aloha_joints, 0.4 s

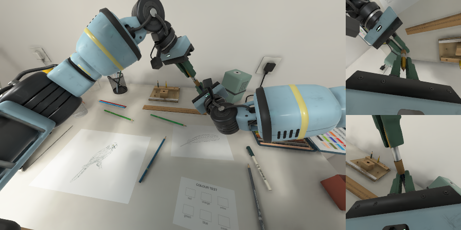R joints 147 24 -123 106 -3 -60 -98, 704 -50 125, 96 29 -7, 26 -73 63, 10. L joints 129 15 -60 67 -90 80 -163, 679 -3 190, 23 -59 -77, 61 71 -36, 14. Torso joints 207. Base. Camera 258 10 368, 73 9 -68, 12 -99 0
[2.246, 0.256, -1.049, 1.174, -1.578, 1.393, -2.846, 0.13, 2.557, 0.418, -2.153, 1.852, -0.056, -1.054, -1.712, 0.09, 0.207, 0.000, 0.000, 0.000]

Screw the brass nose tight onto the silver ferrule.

[2.246, 0.256, -1.049, 1.174, -1.578, 1.393, -2.845, 0.26, 2.557, 0.419, -2.152, 1.852, -0.059, -1.054, -1.710, 0.00, 0.207, 0.000, 0.000, 0.000]
